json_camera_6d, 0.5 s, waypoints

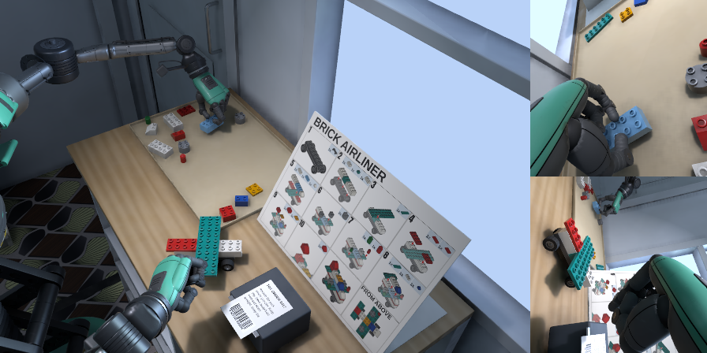R -117 194 889, 59 25 77, -19 -88 43, 0, tips 21 44 80, 17 48 125, 6 44 75, -10 40 66, -22 39 60. L -152 -158 1406, -1 73 68, -74 -47 49, 8, tips 18 -31 107, 18 -63 107, 6 -45 63, -10 -41 57, -21 -41 51. Base. Camera 1717, 0 -72 -69
{"right": {"position": [-0.117, 0.194, 0.889], "rotation": [-0.785, 0.402, 0.471, -0.191, -0.881, 0.434], "gripper": 0.000, "thumb": [0.021, 0.044, 0.080], "index": [0.017, 0.048, 0.125], "middle": [0.006, 0.044, 0.075], "ring": [-0.010, 0.040, 0.066], "little": [-0.022, 0.039, 0.060]}, "left": {"position": [-0.152, -0.158, 1.406], "rotation": [-0.673, 0.499, -0.546, -0.739, -0.465, 0.487], "gripper": 0.008, "thumb": [0.018, -0.031, 0.107], "index": [0.018, -0.063, 0.107], "middle": [0.006, -0.045, 0.063], "ring": [-0.010, -0.041, 0.057], "little": [-0.021, -0.041, 0.051]}, "base": [0.000, 0.000, 0.000]}

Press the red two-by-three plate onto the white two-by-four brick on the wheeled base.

{"right": {"position": [-0.118, 0.194, 0.889], "rotation": [-0.785, 0.403, 0.471, -0.191, -0.880, 0.434], "gripper": 0.000, "thumb": [0.021, 0.044, 0.080], "index": [0.017, 0.048, 0.125], "middle": [0.006, 0.044, 0.075], "ring": [-0.010, 0.040, 0.066], "little": [-0.022, 0.039, 0.060]}, "left": {"position": [-0.147, -0.146, 1.409], "rotation": [-0.673, 0.500, -0.544, -0.739, -0.464, 0.488], "gripper": 0.009, "thumb": [0.017, -0.030, 0.107], "index": [0.018, -0.063, 0.108], "middle": [0.007, -0.045, 0.063], "ring": [-0.010, -0.042, 0.056], "little": [-0.021, -0.042, 0.051]}, "base": [0.000, 0.000, 0.000]}
